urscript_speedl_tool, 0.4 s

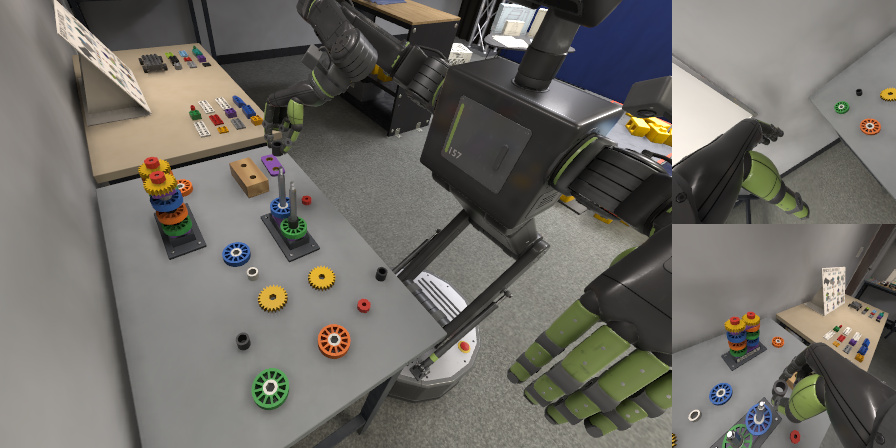R -95 355 570, -22 91 -35, -85 -1 52, 9, tips 15 29 124, 15 62 125, 7 43 68, -10 40 60, -20 38 54. L 222 256 120, 0 100 0, 85 0 53, 96, tips 15 12 123, 21 -106 124, 4 -106 125, -13 -107 122, -28 -104 102. Base. Camera 565, 5 71 70, 100 -7 0

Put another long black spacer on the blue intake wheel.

speedl(in_tool([0.000, -0.019, -0.003, -0.01, -0.02, 0.03]), a=5) # right
rq_move(255) # right
set_thumb([0.000, 0.000, 0.000]) # right
set_index([0.000, 0.000, 0.000]) # right
set_middle([0.000, 0.000, 0.000]) # right
set_ring([0.000, 0.000, 0.000]) # right
set_little([0.000, 0.000, 0.000]) # right
speedl(in_tool([0.001, 0.000, 0.000, 0.00, 0.00, 0.00]), a=5) # left
rq_move(0) # left
set_thumb([0.000, 0.000, 0.000]) # left
set_index([0.000, 0.000, 0.000]) # left
set_middle([0.000, 0.000, 0.000]) # left
set_ring([0.000, 0.000, 0.000]) # left
set_little([0.000, 0.000, 0.000]) # left
set_base([0.000, 0.000, 0.000])
